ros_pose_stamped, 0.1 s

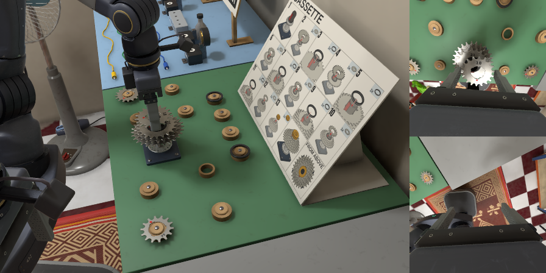R 373 -297 246, 0 0 -100, 0 -100 0, 110. L 411 173 120, 0 -1 -100, 32 -95 1, 77. Base. Camera 634 -540 665, -12 76 -64, 99 10 -7
right_pose: {position: {x: 0.3727, y: -0.2970, z: 0.2457}, orientation: {x: -1.000, y: 0.000, z: 0.001, w: 0.001}}
right_gripper: {position: 0.1100}
left_pose: {position: {x: 0.4111, y: 0.1730, z: 0.1204}, orientation: {x: 0.987, y: 0.162, z: -0.002, w: 0.006}}
left_gripper: {position: 0.0774}
base: {forward: 0.0000, left: 0.0000, turn_left: 0.000}

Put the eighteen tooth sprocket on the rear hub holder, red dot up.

right_pose: {position: {x: 0.3727, y: -0.2970, z: 0.2458}, orientation: {x: -1.000, y: 0.000, z: 0.001, w: 0.000}}
left_pose: {position: {x: 0.4103, y: 0.1878, z: 0.1070}, orientation: {x: 0.985, y: 0.175, z: -0.002, w: 0.001}}
left_gripper: {position: 0.0677}
base: {forward: -0.0001, left: -0.0001, turn_left: 0.000}
